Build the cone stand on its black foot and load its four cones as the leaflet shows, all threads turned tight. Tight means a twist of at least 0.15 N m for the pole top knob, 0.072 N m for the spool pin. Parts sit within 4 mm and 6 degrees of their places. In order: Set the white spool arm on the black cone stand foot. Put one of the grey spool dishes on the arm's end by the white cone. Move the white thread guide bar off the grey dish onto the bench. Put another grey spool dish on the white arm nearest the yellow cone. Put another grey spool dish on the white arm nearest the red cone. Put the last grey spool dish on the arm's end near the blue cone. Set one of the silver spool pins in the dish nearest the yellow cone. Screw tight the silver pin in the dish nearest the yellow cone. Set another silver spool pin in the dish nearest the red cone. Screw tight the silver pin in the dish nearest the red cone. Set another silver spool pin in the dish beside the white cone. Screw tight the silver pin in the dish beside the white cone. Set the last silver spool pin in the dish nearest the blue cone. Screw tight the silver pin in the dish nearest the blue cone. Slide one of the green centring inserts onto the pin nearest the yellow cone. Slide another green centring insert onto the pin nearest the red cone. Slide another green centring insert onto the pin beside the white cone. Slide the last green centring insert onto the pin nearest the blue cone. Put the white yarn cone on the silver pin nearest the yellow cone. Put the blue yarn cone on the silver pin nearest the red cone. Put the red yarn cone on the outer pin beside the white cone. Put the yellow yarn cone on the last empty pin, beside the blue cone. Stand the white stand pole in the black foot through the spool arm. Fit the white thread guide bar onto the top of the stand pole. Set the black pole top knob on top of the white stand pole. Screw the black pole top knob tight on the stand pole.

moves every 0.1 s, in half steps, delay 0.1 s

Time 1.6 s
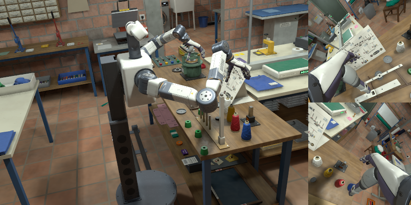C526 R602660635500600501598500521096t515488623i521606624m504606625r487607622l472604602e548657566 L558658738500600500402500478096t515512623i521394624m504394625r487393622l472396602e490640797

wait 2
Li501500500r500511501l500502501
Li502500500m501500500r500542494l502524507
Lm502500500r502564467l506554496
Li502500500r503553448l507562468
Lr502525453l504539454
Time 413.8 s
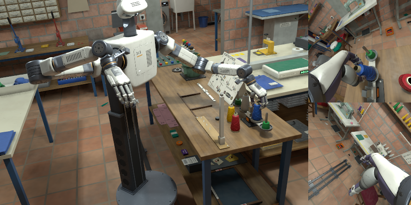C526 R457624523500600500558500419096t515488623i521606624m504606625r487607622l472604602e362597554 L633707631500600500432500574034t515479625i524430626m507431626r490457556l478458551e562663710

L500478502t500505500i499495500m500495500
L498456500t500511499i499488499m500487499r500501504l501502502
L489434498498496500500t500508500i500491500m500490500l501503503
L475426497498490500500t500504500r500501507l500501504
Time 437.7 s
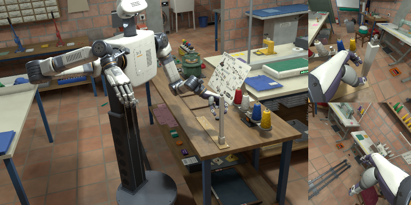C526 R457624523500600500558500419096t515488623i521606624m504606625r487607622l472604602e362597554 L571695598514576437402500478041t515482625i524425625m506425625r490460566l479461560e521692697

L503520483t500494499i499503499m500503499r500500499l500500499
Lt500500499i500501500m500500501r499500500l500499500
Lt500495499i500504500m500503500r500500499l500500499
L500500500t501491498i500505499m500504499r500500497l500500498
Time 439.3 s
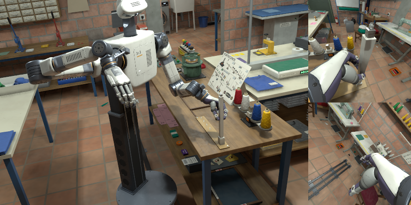C526 R457624523500600500558500419096t515488623i521606624m504606625r487607622l472604602e362597554 L572699595514576437402500478017t515471625i524439625m506439625r490460566l478461560e521693695

Lt503472489i498513495m499512494l501499497
L500494500i498514495m500513494r500500497
L500480500r500500497l501500497
L500468500l500500498
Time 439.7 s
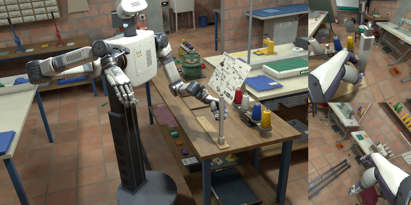C526 R457624523500600500558500419096t515488623i521606624m504606625r487607622l472604602e362597554 L572699595514576437402500478014t515468624i524439625m506439625r490460563l479460557e521693695

L500462500r500500497l500500498
L500462500l500500498e519494490
L500464500e527490493
L500472500r500499497l500499498e526490497
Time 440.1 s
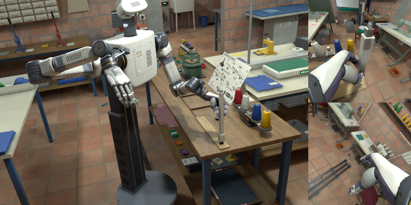C526 R457624523500600500558500419096t515488623i521606624m504606625r487607622l472604602e362597554 L572693595514576437402500478014t515468624i524439625m507439625r490460560l479460554e522692693

L500486502
hold
Lr500499499l500499499
hold
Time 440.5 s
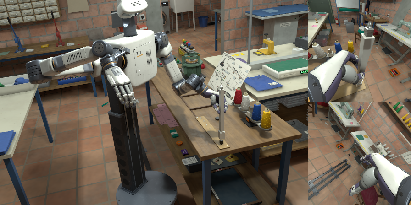C526 R457624523500600500558500419096t515488623i521606624m504606625r487607622l472604602e362597554 L572689595514576437402500478014t515468624i524439625m507439625r490459557l478459552e526691693

L500496500
L507486507m498514494r499499499
L515474515
L527460525
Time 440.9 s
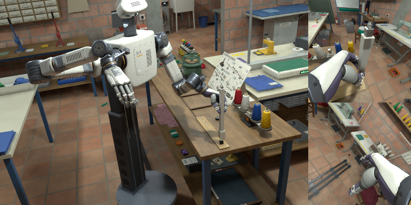C526 R457624523500600500558500419096t515488623i521606624m504606625r487607622l472604602e362597554 L573687596514576437402500478014t515468624i524439625m506439625r490458556l478458551e527690693

L535448532
L542436539
L547428544e546478508
L550428548e551476511
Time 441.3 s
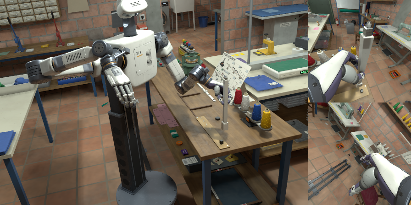C526 R457624523500600500558500419096t515488623i521606624m504606625r487607622l472604602e362597554 L581676603514576437402500478014t515469624i524439625m506439625r490458556l478458551e533688694

L552432551e549474513
L559444556e541476523
L564458559e535476532
L569474564500498500500e527480544
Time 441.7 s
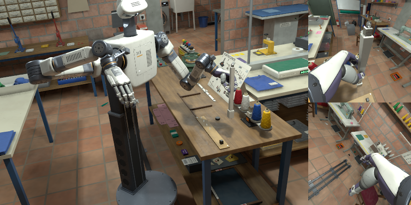C526 R457624523500600500558500419096t515488623i521606624m504606625r487607622l472604602e362597554 L592664614514576437402500478014t515468624i524439625m506439625r490458556l478458551e542683699

L570488568e520482551
L572496570e513484557
L574500570e511484557
L572508568e506484554
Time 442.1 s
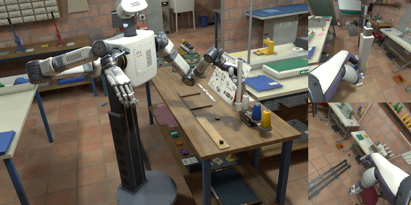C526 R457624523500600500558500419096t515488623i521606624m504606625r487607622l472604602e362597554 L606663627514576437403500477014t515468624i524439625m506439625r490458556l478458551e545679709

L572512568e502484553
L569518566500498500500e499486547
L569522564e498488543
L559524556e496490535
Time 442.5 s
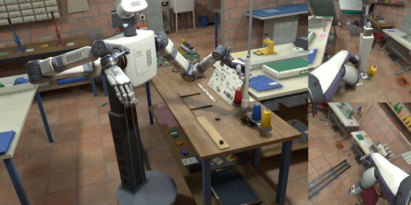C526 R457624523500600500558500419096t515488623i521606624m504606625r487607622l472604602e362596554 L619666639514576437403499477014t515468624i524439625m506439625r490458556l478458551e545677717

L552520549e497490529
L538514538e498492521
L528510527e501496514
L515506514e500498508
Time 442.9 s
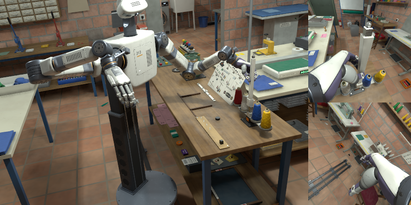C526 R457624523500600500558500419096t515488623i521606624m504606625r487607622l472604602e362597554 L629670648514576437403499477014t515468624i524439625m506439625r490458556l478458551e545675723

hold
L500498500
hold
hold
hold
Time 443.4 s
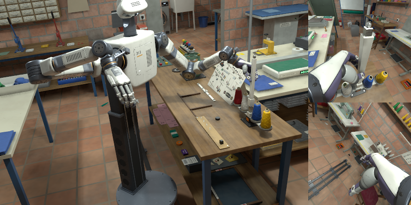C526 R457624523500600500558500419096t515488623i521606624m504606625r487607622l472604602e362597554 L629670649515576437403500477014t515468624i524439625m506439625r490458556l478458551e545675724

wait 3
L498498500
hold
L498498500
hold
hold
L502504502
L504510501
L505514503
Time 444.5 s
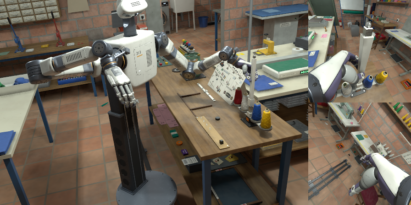C526 R457624523500600500558500419096t515488623i521606624m504606625r487607622l472604602e362597554 L630671649515576437403500477014t515468624i524439625m506439625r490458556l478458551e545675724

L502514502
L502514502
L500512500
L500508500
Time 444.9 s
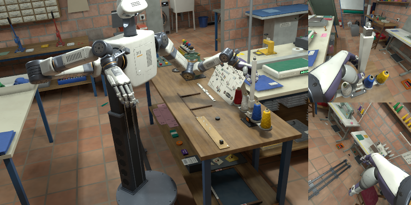C526 R457624523500600500558500419096t515488623i521606624m504606625r487607622l472604602e362597554 L630674649515576437403500477014t515468624i524439625m506439625r490458556l478458551e544675724

hold
hold
hold
L498510500
L498520500500500498500
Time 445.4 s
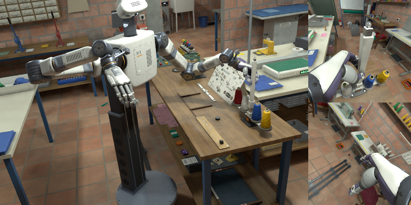C526 R457624523500600500558500419096t515488623i521606624m504606625r487607622l472604602e362597554 L630675649515576437403500477014t515468624i524439625m506439625r490458556l478458551e543676724

L496528501
L498528500502502498500
L498526500
L500522500
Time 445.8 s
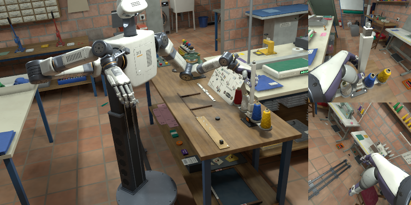C526 R457624523500600500558500419096t515488623i521606624m504606625r487607622l472604602e362597554 L630681649515577438403501478014t515468624i524439625m506439625r490458556l478458551e540678724

L500514500
L500508500
hold
hold
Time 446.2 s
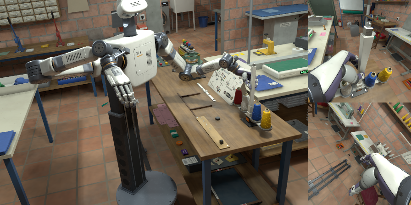C526 R457624523500600500558500419096t515488623i521606624m504606625r487607622l472604602e362597554 L630682649515577438403501478014t515469624i524439625m506439625r490458556l478458551e540678724

hold
Lt502480493i498511496m500511495
L500500502t500493498i499504499m500504498
L498488511t500501500i500499500m500499500
L494474523t500503500i500497500m499497500
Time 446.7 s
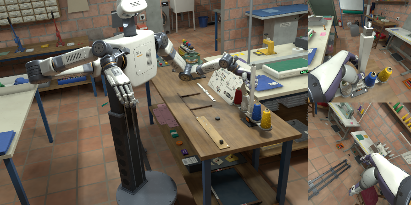C526 R457624523500600500558500419096t515488623i521606624m504606625r487607622l472604602e362597554 L630682650515577438403501477016t515470624i523439625m506439625r490458556l478458551e540678725

L491452538t500504500i500495500m500495500
L486440547t500513500i500487500m500486500r500500503l500501502
L487436551t500511500i500488500r500501504l501503503
L488444545t500507500m501491500r500500505l501502505
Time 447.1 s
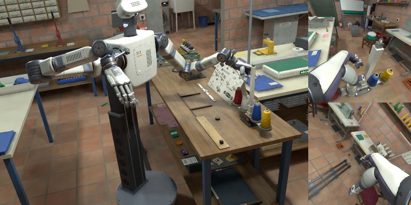C526 R457624523500600500558500419096t515488623i521606624m504606625r487607622l472604602e362597554 L627672658515577438403501477038t515480624i524428625m506427626r490458558l478460553e540675731

L493464528500500500500i500497500r500500504l500501503
L498486511r500500504l500500502
Lr500500502l500500502
Lr500500502
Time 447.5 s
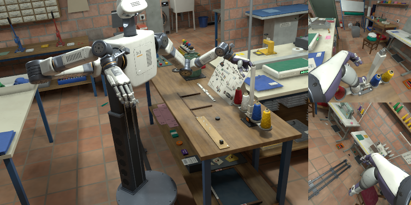C526 R457624523500600500558500419096t515488623i521606624m504606625r487607622l472604602e362597554 L627667662515577438403501477042t515482624i524425625m507424625r490458563l478461556e540673734

Lr500500502l501500502
Ll501500502
Lr500501501
Lr500501501
